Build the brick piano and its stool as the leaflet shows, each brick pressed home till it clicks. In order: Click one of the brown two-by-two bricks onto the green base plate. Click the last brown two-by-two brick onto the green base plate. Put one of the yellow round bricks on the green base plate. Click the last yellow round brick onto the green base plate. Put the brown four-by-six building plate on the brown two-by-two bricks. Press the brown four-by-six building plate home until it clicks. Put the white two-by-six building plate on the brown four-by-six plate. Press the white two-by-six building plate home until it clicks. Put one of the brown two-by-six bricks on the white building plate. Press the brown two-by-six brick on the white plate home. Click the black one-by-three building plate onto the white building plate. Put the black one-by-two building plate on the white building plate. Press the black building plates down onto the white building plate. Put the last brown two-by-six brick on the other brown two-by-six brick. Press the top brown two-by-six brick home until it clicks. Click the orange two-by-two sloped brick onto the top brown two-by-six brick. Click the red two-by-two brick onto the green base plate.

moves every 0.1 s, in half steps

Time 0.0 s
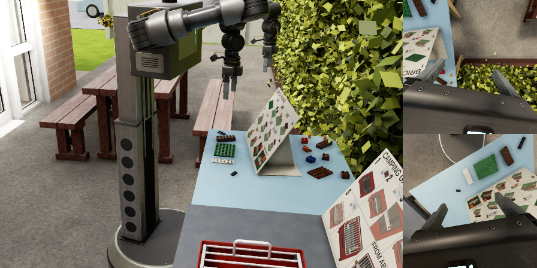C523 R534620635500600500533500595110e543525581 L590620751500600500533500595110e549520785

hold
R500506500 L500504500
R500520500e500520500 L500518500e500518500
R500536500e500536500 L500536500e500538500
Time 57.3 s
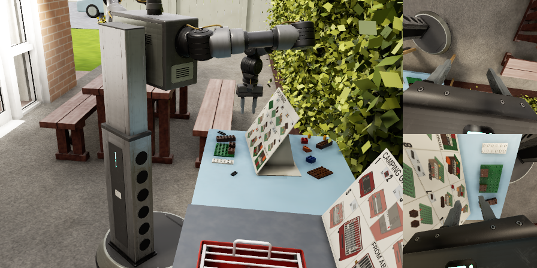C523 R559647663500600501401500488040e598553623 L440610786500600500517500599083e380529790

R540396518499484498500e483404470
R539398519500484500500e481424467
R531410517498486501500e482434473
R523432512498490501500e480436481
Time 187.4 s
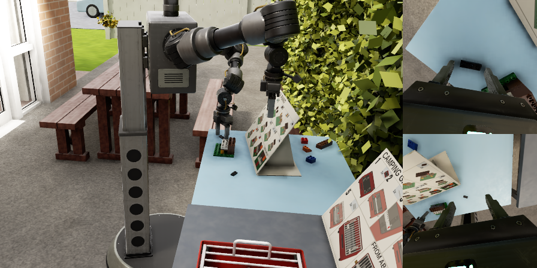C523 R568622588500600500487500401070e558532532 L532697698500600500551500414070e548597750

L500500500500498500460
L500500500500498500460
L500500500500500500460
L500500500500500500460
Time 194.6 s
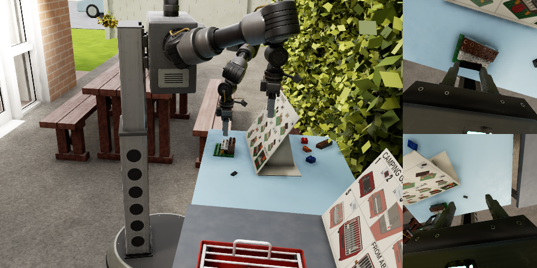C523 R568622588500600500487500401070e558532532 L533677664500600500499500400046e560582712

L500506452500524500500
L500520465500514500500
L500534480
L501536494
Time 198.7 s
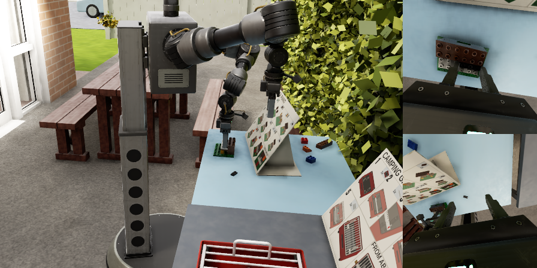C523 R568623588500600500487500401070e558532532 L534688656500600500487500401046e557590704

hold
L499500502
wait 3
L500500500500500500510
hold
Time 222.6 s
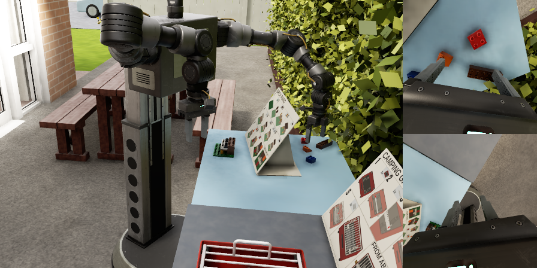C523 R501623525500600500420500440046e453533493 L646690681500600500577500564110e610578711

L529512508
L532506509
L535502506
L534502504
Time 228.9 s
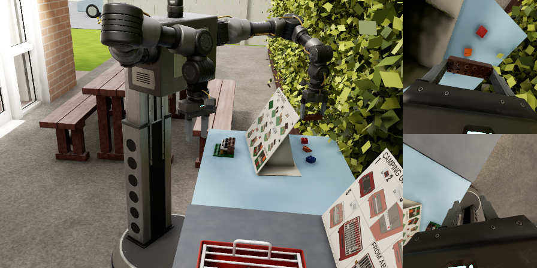C523 R501623526500600500420500440046e453533493 L634654671501600500597499523094e608560720

L472398472501542502500e496446495
L473400474501542502500e494434491
L473404476500542500500e491428488
L474412478500542500500e489430489
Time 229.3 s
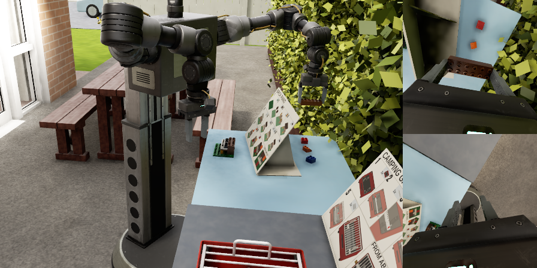C523 R501622526500600500420500440046e453533493 L629635666500600500600499494094e607548720

L474426482501542502500e489442489
L476442488501542502500
L477454492500542500500
L474462495500540500500e488464498
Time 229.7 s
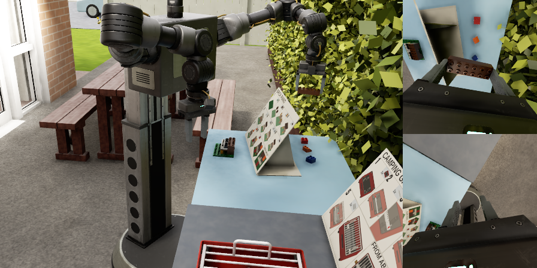C523 R501623525500600500420500440046e453533493 L624622663500600500594500465094e604539719

L467464498500538500500e486460501
L455476505500538500500
L441496515500540500500
L442518523501536502500
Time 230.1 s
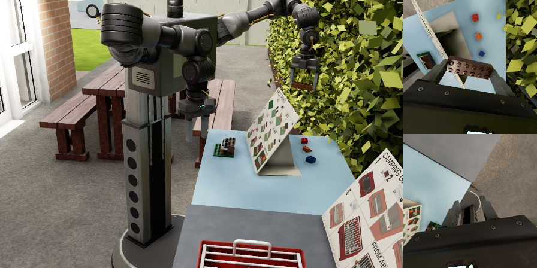C523 R501623525500600500420500440046e453533493 L615618664501600500581499441094e602534722

L454530525501530502500
L471528518501544502500
L486516508500574500500e497506510
L494504502500598500500e497498503
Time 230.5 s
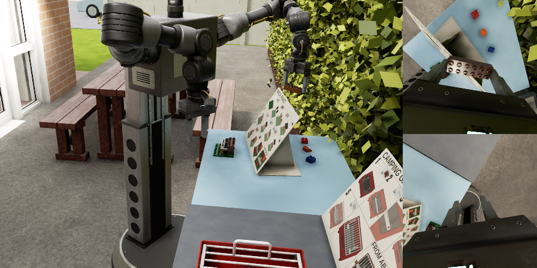C523 R501622526500600500420500440046e453533493 L608622668500600500557500418094e601537725

L497498499500608500500
L500498500500612500500
L500500500500610500500e500498500
L503500501500610500500
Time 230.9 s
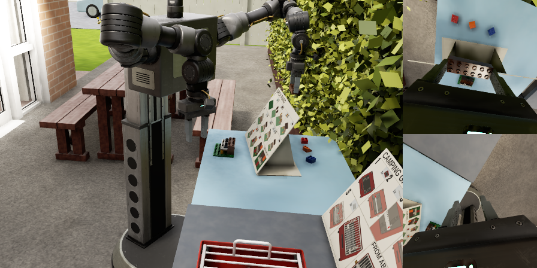C523 R501622526500600500420500440046e453533493 L608622668500600500486500401094e601537726

L500500500500612500500
L500500500500612500500e498498501
L497500499500612500500
L500498500500612500500
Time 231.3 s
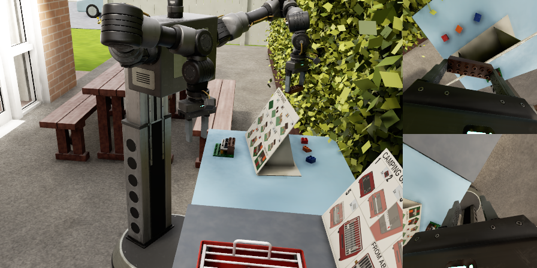C523 R501623526500600500420500440046e453533493 L608622668500600500421500439094e601536725

L500500500500612500500e500496500
L501500502500612500500
L500500500500610500500
L500500500500610500500e499498498
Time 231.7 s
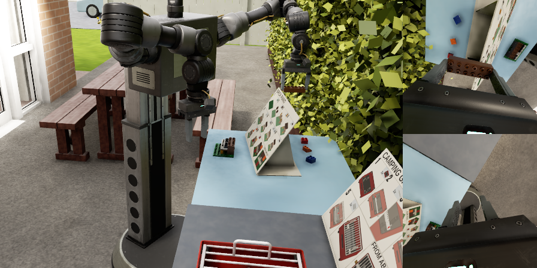C523 R501622526500600500420500440046e453533493 L608622668500600500401500511094e601536725

L500500500500610500500
L500500500500612500500
L498500501501612502500e499496498
L500500500501590502500
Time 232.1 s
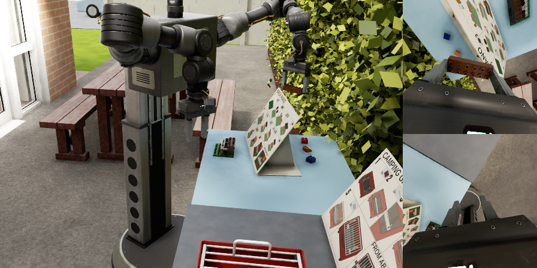C523 R501623526500600500420500440046e453533493 L608623668500600500436500577094e601536725

L500498500500548500500
hold
hold
hold
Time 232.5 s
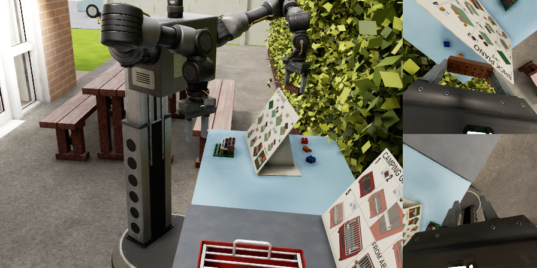C523 R501622526500600500420500440046e453533493 L608622668500600500454500589094e601535725

B496500497
B486500489
B471501478
L492496501 B458501468
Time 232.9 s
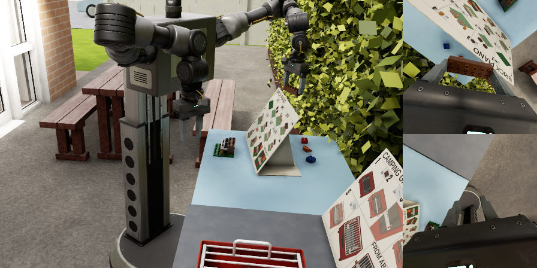C523 R493623528499600500418500442046e444533498 L606623666499600500456499590094e598535724

R487496506 L488494503499502498500 B447502461
R489496505 B443502457
B442502457
B446502461
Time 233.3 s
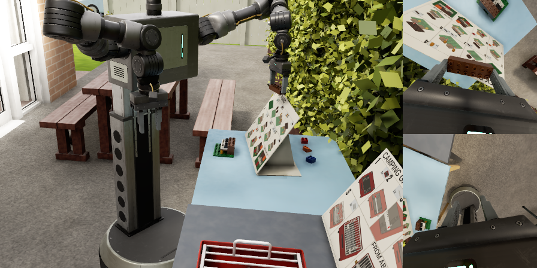C523 R458622541500600500412500453046e407533517 L587622665500600500469500595094e589535722

L504502500 B456501467
B468501476
L505502497 B482500487
R507502495
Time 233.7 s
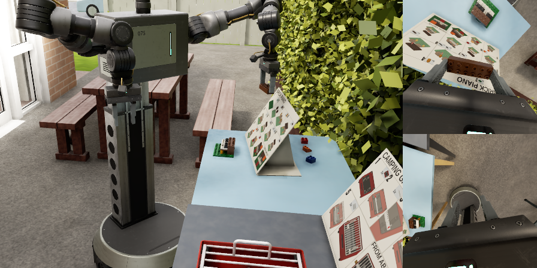C523 R439622552501600500408500460046e386533531 L577622665500600500476500597094e583535722

hold
L506504498
hold
hold
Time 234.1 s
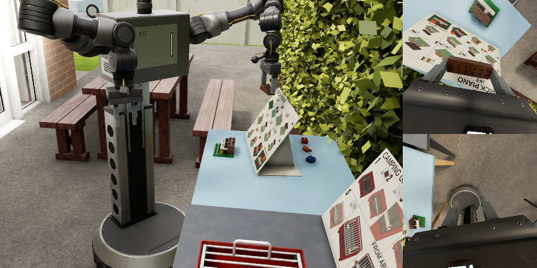C523 R441623551500600500409500460046e387533531 L578623665500600500476500597094e583536723

hold
hold
hold
hold
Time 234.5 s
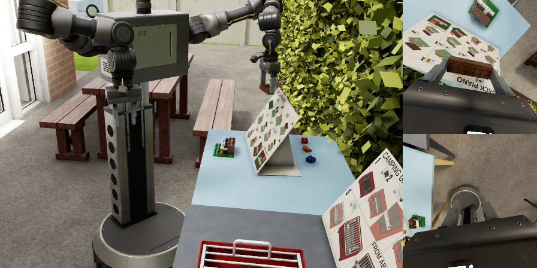C523 R440622551500600500408500460046e387533531 L578622665500600500476500597094e583536723

R500500500
hold
R498500501 L487514499500504500500
L473536497500508500500
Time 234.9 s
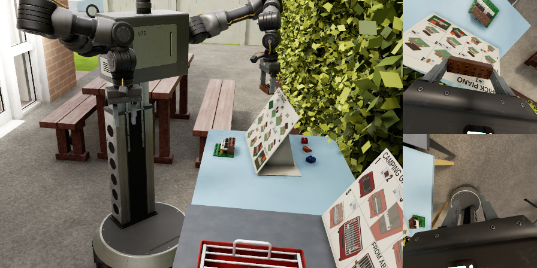C523 R440622551500600500408500460046e387533531 L577623665500600500477500597094e584536722

L456562496500514500500
L443578496500516500500
L436586496500518500500e521550454
L433586495500520500500
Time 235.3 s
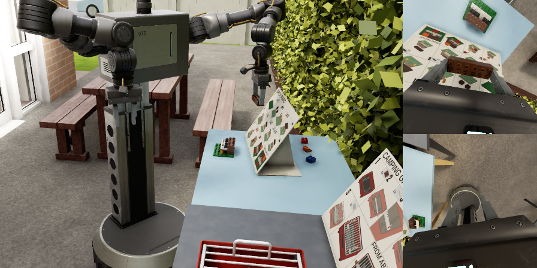C523 R440622551500600500408500460046e387533531 L567637664500600501487499599094e587542714

L431588495498522501500e519570443
L431590495498520501500e514578432
L433588495498520501500
L433588495500520500500
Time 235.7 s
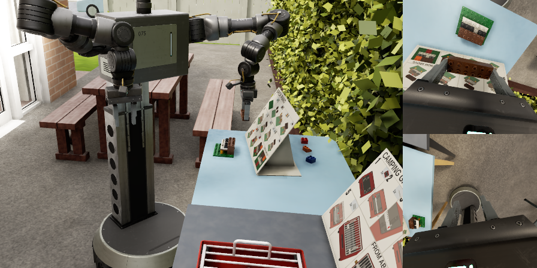C523 R440622551500600500408500460046e387533531 L553655663500600500501500600094e590557701

Re500502500 L442580494500518500500e499580435
L453566496500516500500e496580456
L467556498498512501500
L480550499
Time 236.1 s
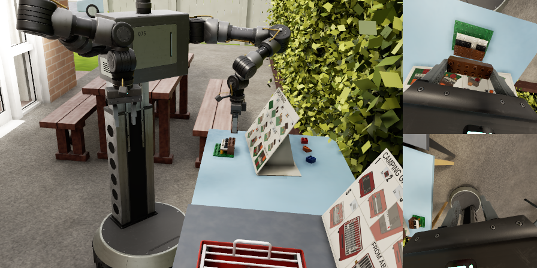C523 R440623551500600500408500460046e387533531 L543670662500600501512499599094e589572690

L490548500
L494544499
L497532500
hold
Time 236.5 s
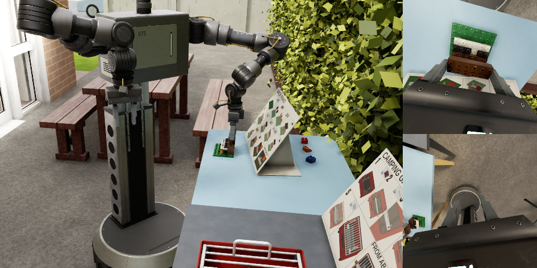C523 R440623551500600500408500460046e387533531 L542678662500600500513500599094e588579690

hold
hold
hold
L499512498
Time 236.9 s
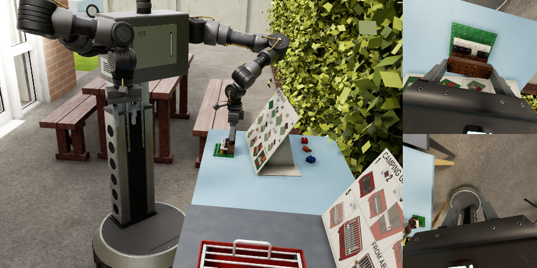C523 R440622551500600500408500460046e387533531 L542679662500600500513500599094e588580690

L498524494
L498520497
hold
hold
